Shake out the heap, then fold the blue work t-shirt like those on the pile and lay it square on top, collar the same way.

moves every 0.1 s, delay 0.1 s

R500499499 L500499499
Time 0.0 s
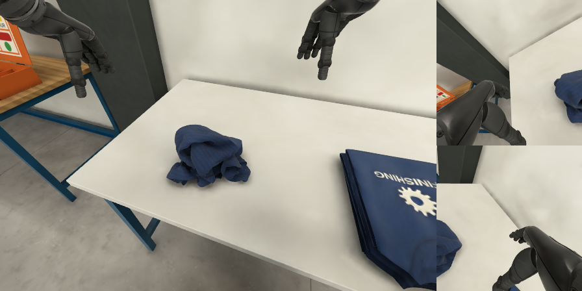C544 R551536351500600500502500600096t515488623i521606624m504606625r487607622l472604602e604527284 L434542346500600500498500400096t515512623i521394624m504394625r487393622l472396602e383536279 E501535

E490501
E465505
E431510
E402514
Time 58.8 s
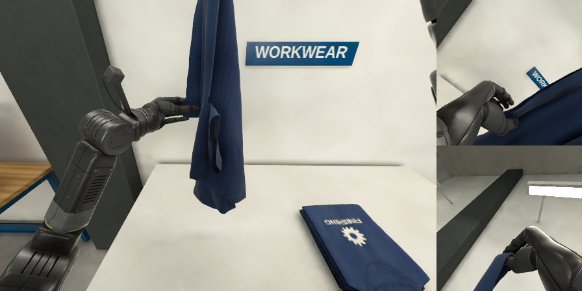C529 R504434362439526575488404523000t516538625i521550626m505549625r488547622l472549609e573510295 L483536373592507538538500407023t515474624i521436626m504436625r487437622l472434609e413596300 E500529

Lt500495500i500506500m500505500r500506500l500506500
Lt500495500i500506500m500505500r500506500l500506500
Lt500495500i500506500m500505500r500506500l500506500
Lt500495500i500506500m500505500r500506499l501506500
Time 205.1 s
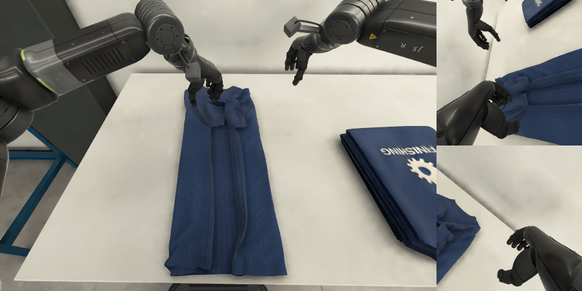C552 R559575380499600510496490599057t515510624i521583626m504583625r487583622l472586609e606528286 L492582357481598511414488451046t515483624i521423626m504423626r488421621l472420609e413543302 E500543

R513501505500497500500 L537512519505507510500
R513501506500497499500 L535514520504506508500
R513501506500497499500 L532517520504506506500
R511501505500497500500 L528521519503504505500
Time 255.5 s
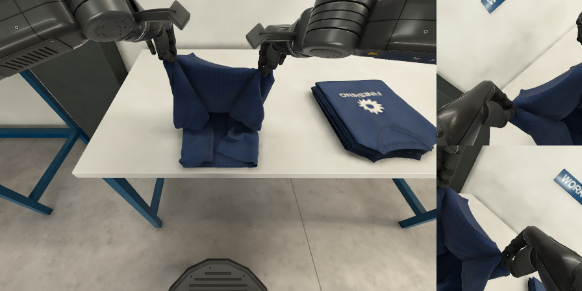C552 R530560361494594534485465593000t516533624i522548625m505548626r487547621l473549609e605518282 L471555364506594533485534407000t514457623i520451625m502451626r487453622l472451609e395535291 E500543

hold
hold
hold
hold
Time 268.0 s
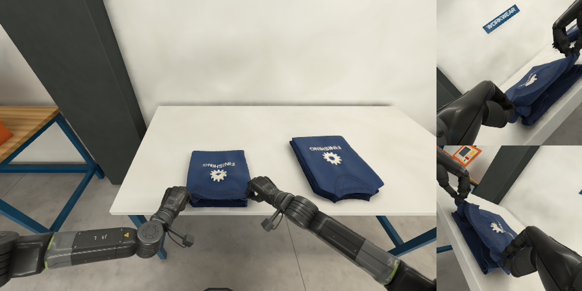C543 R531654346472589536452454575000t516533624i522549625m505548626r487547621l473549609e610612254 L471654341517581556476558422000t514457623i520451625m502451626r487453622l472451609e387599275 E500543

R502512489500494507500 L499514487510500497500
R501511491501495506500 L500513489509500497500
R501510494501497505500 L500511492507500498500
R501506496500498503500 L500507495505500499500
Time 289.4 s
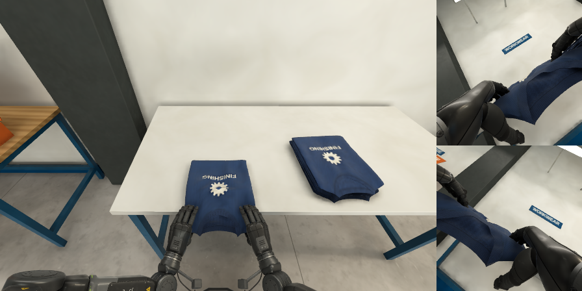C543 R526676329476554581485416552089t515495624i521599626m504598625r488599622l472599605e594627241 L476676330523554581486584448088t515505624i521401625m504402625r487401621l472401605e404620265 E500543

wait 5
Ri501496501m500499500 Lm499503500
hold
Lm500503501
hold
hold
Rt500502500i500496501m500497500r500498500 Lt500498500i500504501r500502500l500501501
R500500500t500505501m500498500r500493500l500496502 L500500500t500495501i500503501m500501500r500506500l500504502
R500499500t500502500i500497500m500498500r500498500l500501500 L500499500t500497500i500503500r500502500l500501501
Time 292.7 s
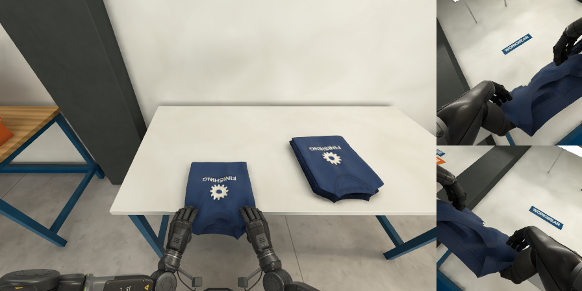C543 R525671330476554581485416552045t515518624i521578626m504578626r488578621l472579609e595626240 L477671330523554581485584448027t516466621i521426625m504422624r487423621l472421609e401618265 E500543

R499498503t500503500i500498500r500495500l500495500 L500499502t500498500i499510499r500508500l500508500
R499498503t501510498i500495499m500498499r500495500 L500500502t499505503i500508500m500505501r500507500l500507500
R500498503t501518496i500491498m500495498r500495500l500497500 L500500502t499507503i500505500r500505500l500505500
R499498503t502524493i499487497m500493498l500498500 L500500503t499506502r500504500l500504500
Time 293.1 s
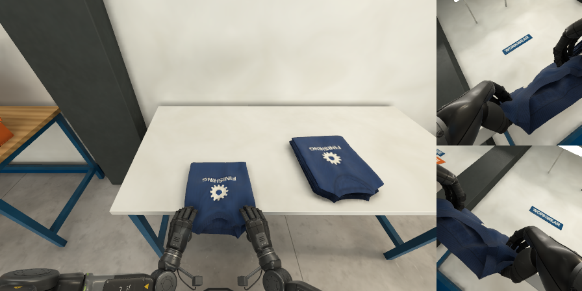C543 R525671330476554581485416552035t515525623i521574625m504575625r488573621l472574609e595626240 L477670330523554581486584448019t516463621i521431625m504428625r487431622l472430609e401618265 E500543

Rt502521494i499487498m500493499r500497500l500497500 L500500503m500503500r500504500l500503500
R500499502t501511497m500494500r500496500l501496500 L500500503t500504501i500502500
Rt500501501i500493499r500495500l501495500 L500500502t500504501m500501500
R500500501t499496502i500494499r500495500l500495500 Lt500504501i500501500
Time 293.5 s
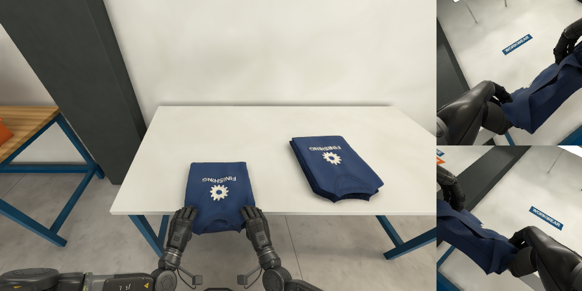C543 R525670331476554581485416552010t517544619i520567624m504569624r488569622l472570609e596626241 L477670331523554581485584448023t516469623i521432625m504430625r487434622l472433609e401618265 E500543

Rt499494503i500496500r500496500l500496500 Lr500502500
Rt499494502i500498500m500498500r500496500 Lt500502501
Rt499494502l500498500
Ri500499500 Lt500501500i500500501
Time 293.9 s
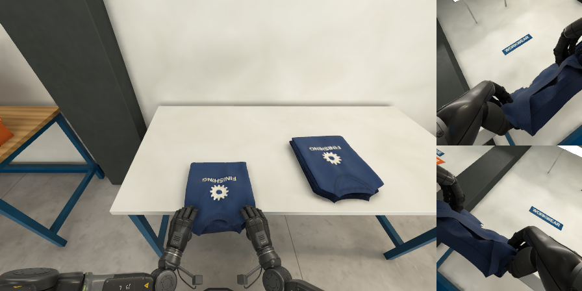C543 R525669331476554581485416552016t516536622i521566625m504567624r488565622l473566609e596625241 L477670331523554581485584448027t515473624i521432625m504430625r487434622l472433609e401618265 E500543

Rt500496501m500499500 Ll500501500
Rt500497501i500500501 Li500501500r500502499
Rt500497501
hold
Rm500499500r500497500l500499500
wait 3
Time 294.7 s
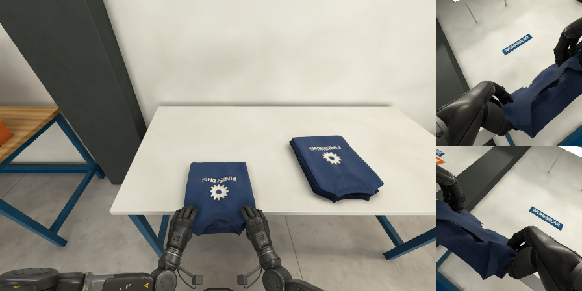C543 R525669331476554581485416552022t515530624i521567626m504568625r488564622l472564609e596625241 L477670331523554581485584448028t515474624i521431625m504430625r487435622l472434609e401618265 E500543

hold
Rt500499500r500498499
R500502502t500497500i500501499m500501500r500501499l500504500 L499502502t500502501i500499500m500500501r500498500l500497500
R500503502t500494500i500502499m500502500r500505499l500507500 L499503503t500505501i500496500m500498501r500493500l500492500
R500504503t500491500i500506500m500505500r500509499l500511500 Lt500506500i500496500m500497500r501492500l500490500
Rt500495500i500503500m500503500r500506500l500507500 L500503504i500497500r501494500
R500503504t500494500i500506500m500506500r500508500l500507500 L500503504t500504500i500496500m500497500r500495500l500495500
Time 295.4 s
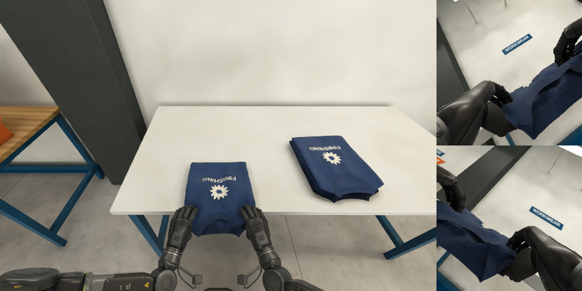C543 R525670331476554581485416552034t515523624i521572625m504572625r487571621l472573609e595626241 L477670331523554581485584448037t515479624i521427625m504426625r488427622l472425609e401618265 E500543

R500503505r500505500 L500503505i500496500m501497500
R501503505t500495500i501506500m500506500r500504500l500504500 L499502505t500503500i500496500m501497500r500497500l500497500
R500502505t500496500i501505500m500505500r500503500l500504500 L499502505t500504500i500496500m500496500r500497500l500496500
R500502504t500496500i500504500m500505500 L500502505i500496500r500497500
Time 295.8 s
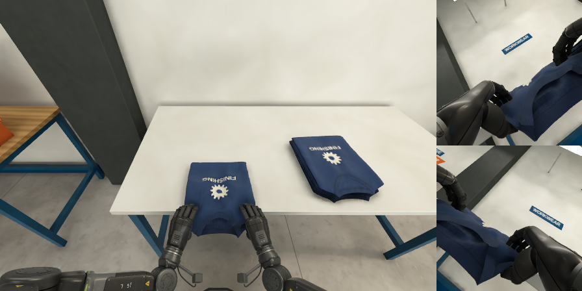C543 R525671332476554581485416552046t515518624i521578625m504578625r487577622l472579609e595626242 L477671332523554581485584448045t515482624i521422625m505422625r488423622l472421609e402618266 E500543

R500502505t500496500i500504500m501505500r500503500l500504500 L500503505t500504500i500496500m500496500r500496500l501497500
R501502504 L500502505m500497500e502499505
R501502505t500496500i500503500m500504500r500504500l500503500 L500502504t500503500i500497500m500496500r500497500l500497500
R500502505m500500501 L500502504r500498500
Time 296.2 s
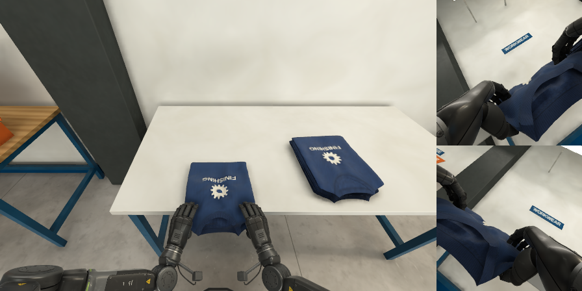C543 R525672334476554581485416552055t515514624i521583625m505584625r487580622l472583609e594626243 L476672334523554581485584448054t515487624i521417625m504417625r488419622l473417609e402618267 E500543

R500502505t500496500i500503500m499500500r500505500l501503500 L499502505t500503500i500497500m500496500r500497500l500497500
R500502505t500498500 L499502506t500503500
R500502505t500497501i499503501m500502500r500503500 L500502505t500504500i500497500m500497500r500497500
R500502505t500498500l500502500 L500502505l500499500
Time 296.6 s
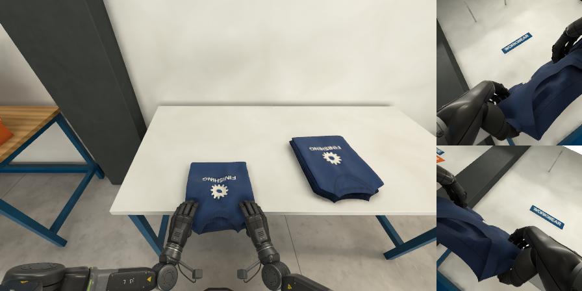C543 R525672335476554581485416552061t515510624i521587625m504585625r487586622l473587609e594626244 L476673335523554581485584448062t515490624i521413625m504413625r488416622l472414609e403618268 E500543

R500502505t500497500i499503500m500503500r500502500l500503500 L500502505t500503500i500497499m500497500r500496500l500497500
R500502505i500501500 L499502505i500499499r500497500
R500502504m500502500l500501500 L500502504l500498500
Ri500499500 L500501503t500501500i500501500m499500500
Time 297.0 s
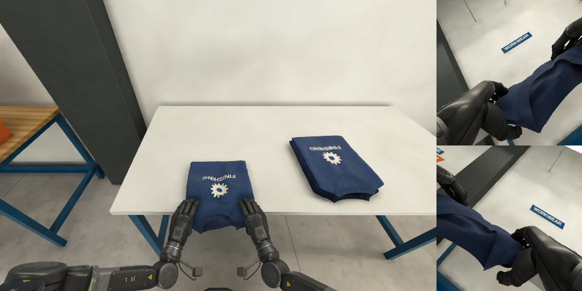C543 R526673337476554581485416552068t515507624i521591626m504588625r487588622l473590609e593626245 L476673337523554581485584448068t515493624i521410624m504410625r487412622l472410609e404618268 E500543

Ri500498500 Li500502501m499501500
Rt500501500i500501500 Lm500502500
Rt501505500i500499500m500499500r500497500l500497500 Li500503501
Rt501507500i500497500m500498500 Lm500503500
Rt501506500r500497500l500498500 Lt500497500i500503500m500501500r500504500l500503500
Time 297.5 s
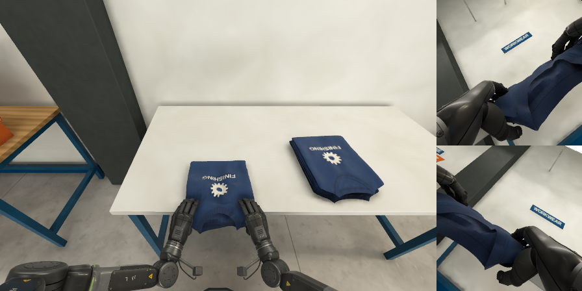C543 R526673337476554581485416552066t515509624i521591625m504589625r487587622l473587609e593626245 L476673337523554581485584448068t515494624i521411625m504410625r487412622l472410609e404618268 E500543

Ri500497500m500497500r500497500l500498500 Lt500493500i500504500m500502500l500504500
Rt500501500i500497500m500497500r500496500l500497500 Li500504500r500504500l500503500
Li500504500m500502500r500504500l500500499
R500501501m500497500r500497500 Lt500499500i500505500m500503500r500504500l499500498
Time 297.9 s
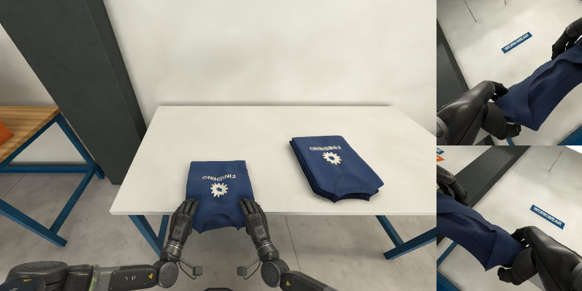C543 R526673337476554581485416552060t516513624i521589625m504587625r487584622l473584609e593626245 L476673337523554581485584448061t515488625i521412625m504411625r487415622l473418611e404618268 E500543

Rt500499500r500497500l500499500 Lr500504500
hold
Lt500501500r500503500l500500499
Lm500502500
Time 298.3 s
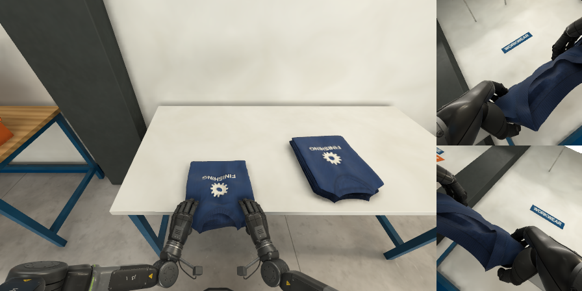C543 R526673337476554581485416552060t516513624i521589625m504586625r487583622l473583609e593626245 L476673337523554581485584448060t515488625i521413625m504413625r487418622l472418609e404618268 E500543

R500500500t500499500 L500501500t500501500r500502500l500500501
R499499498t499498500i500497500r501500500l500502500 L501499499t500502500i500503500r500499500l500498501
R498498497i500498500m500499500r500501500 L502498499t500501500i500502500m500501500r500498500l500496500
R497497496t499500500i500499500r500500499 L503497498t500499500r500500499l500499499
R498497497t500506500i500497500m500499500r500498500l500499500 L502497498t500494499i500504500m500501500r500502500
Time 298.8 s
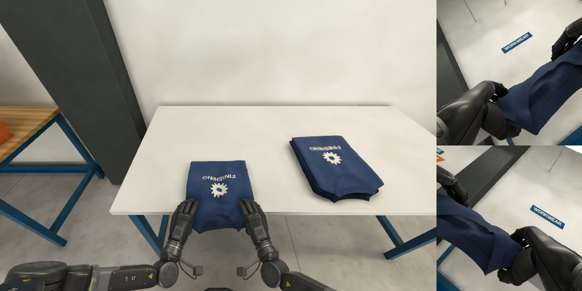C543 R525673336476554581485416552061t515511624i521588625m504586625r487584622l473585609e593626245 L477673337523554581485584448061t515489625i521413625m504413625r487417622l472415610e404618268 E500543

R499497498t501514499i500493500m500497500 L501497498t501486499i499508501m500504500l500501500
R500497499t502522497i500488500m500494500l500498500 L500497499t502477496i499513499m500507499r500502500l500502500
R500497499t502526494i500484499m500490499r500497500l500497500 L501497499t502475494i500516498m500509499r500503500l500504500
R500497499t501518495i500486499m500490499r500494500l500494500 L500497499t501484496m500509499r500506500l500506500
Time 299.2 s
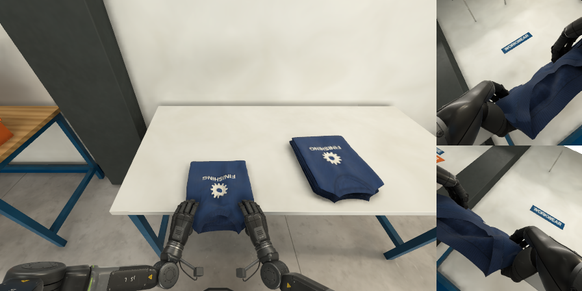C543 R525671335476554581485416552038t516528623i521580625m504582625r488582622l473583609e593626244 L477672336523555581485584447038t516472623i521421625m504418625r487419622l472418609e403618268 E500543

R499496499t500512497m500491499r500492500l500493500 L501496499t500490498i500510499r500507500l500506500
R499495498t500508498i500492499m500494499r500493500l500494500 L501496499t500492499m500505500r500506500l500505500
R499495497t500507498r500494500l500495500 L501496498r500504500l500504500
R499495497t500507499i500495500m500496500l500496500 L500496498t500494499i500505500r500504500l500503500
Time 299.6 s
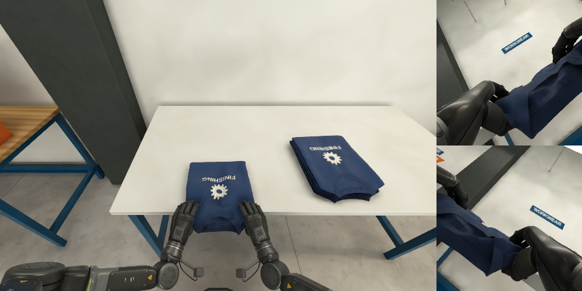C543 R524671335476554581485416552034t516527624i521575625m504575625r488574622l473575609e594626243 L477671335523554581485584448034t516473624i521425625m504424625r487426622l472425609e403618267 E500543

R500495497t500506499i500496500r500497500 L500496497t500495499l500503500
R500497498t499500500i500498500r500497500l500498500 L501495497t500494499m500502500r500503500
R500498499t500501500i500497499m500498500r500497500l500498500 L501497499l500502500
R500497499t500503500i500496500m500498500l500498500 L501497500t500497499i500504499m500502500r500502500l500502500
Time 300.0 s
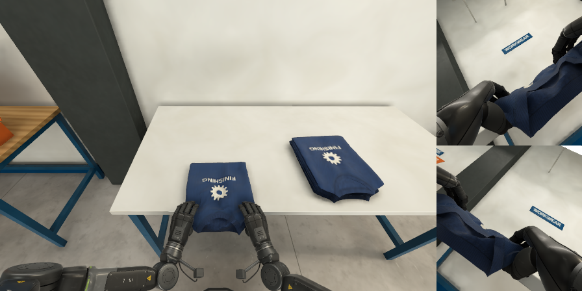C543 R524669334476554581485416552026t516532623i521572625m504572625r487570622l472571609e595626242 L478669335523554581485584448027t516469623i521428625m504426625r487430622l472428609e402617267 E500543

R500496499t500504500i500496500m500498500 L500497499t500496499m500503500r500502500
R500495498t500506499i500496500m500497500r500498500l500498500 L500495499t500495499i500504500r500502500
R499495498t500507498i500495499m500496500r500497500l500497500 L500494498t500495499i500504500m500502500l500501500
R499495498t500507498i500494499m500496500r500496500 L501494499t500495499i500505500m500502500r500502500l500502500
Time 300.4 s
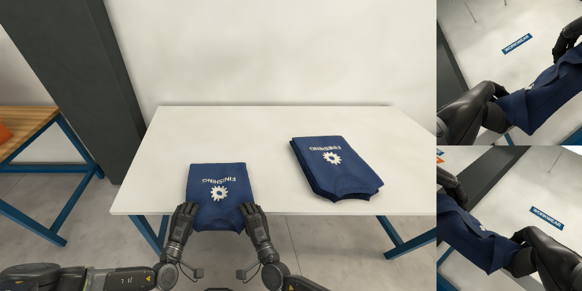C543 R524668333476554581485416552018t516536623i521569625m504569625r487568622l472569609e595626242 L478668334523555581485584447020t516465622i521431625m504429625r487432622l472430609e401617267 E500543

R499494499t500507498i500494499m500496499l500497500 L501494499t500495499i500505499m500503500r500503500l500503500
R500494499t501507498i500494499m500497499r500497500 L500495499t500495499
R500495499t501508498i500494499m500497499l500498500 L500495499i500504499m500503500r500502500l500502500
R500496499t501508497i500494498m500496499r500498500l500498500 L500496498t500496499i500504499r500502500l501502500
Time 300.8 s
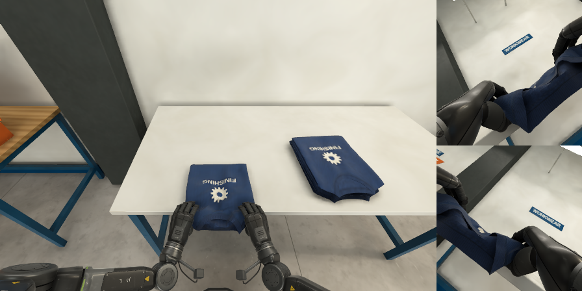C543 R524666333476554581485416552009t516541621i521565625m504565624r487564622l472566609e596625241 L478666334523555581485584447012t516461622i521435624m504432625r487435622l472433609e400616267 E500543

R499496499t501509497i499493498m500496499r500498500 L501496498m500502499r500502500
R499496498t501510496i499492498m500496499l500498500 L501497498t500496499i500504499r500502500l500502500
R500497498t501511496i500491498m500496499 L501497499m500502500
R500497499t501512495i500490497m500495499r500498499 L500497499
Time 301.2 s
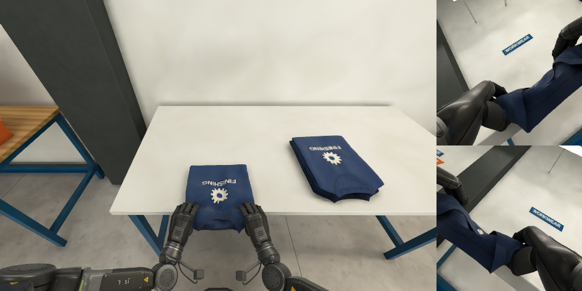C543 R524664332476554581485416552007t516542621i521565625m504564624r487562622l472563609e596625240 L478665333523555581485584447010t516460622i521436624m504434624r487437622l472435609e400616266 E500543

R500498499t501513495i500489497 L500497499r500501500
Rt501515494m501494498l500499500 Lt500496499i499505500l500501500
Rt502516493i499488496r500498500 Lm500501500r500501500
Rt502517493i499487496m500493498 Lt500495499i500505499m500502500r500502500
Rt502518492i499486496 Li500505498l500502500
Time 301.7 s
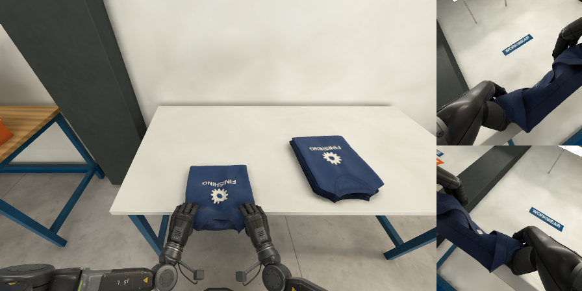C543 R524664332476554581485416552006t516543621i521565625m504563625r487561622l472562609e597625240 L478664333523555581485584447009t516460622i521437625m504435625r487438622l472436609e399616266 E500543

Rt502519491i500485495m500493497l500499500 Lt501494498i500506498m500503499r500502500
Rt502520491i500484495m501492497r500498500
hold
Rt502520490l501499500 Lt500494498
Rr500498499
Rl500499500
Rt502520490
hold
Rm500491497 Lr500501499
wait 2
R500496501i499483494 L500497501
R500492502 L500493502
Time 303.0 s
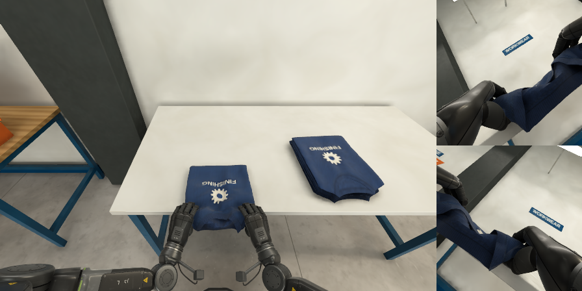C543 R524664332476554581485416552005t517544622i522565626m504562625r487560622l472560609e597625240 L478664333523554581485584448008t516459622i521437625m504437624r487440622l472438609e399616266 E500543

R501486504t502521490 L499486504
R501482505 L499481505e492491506
R501478506r501498500 L499477506
R501476507500501500500 L499476506500501500500
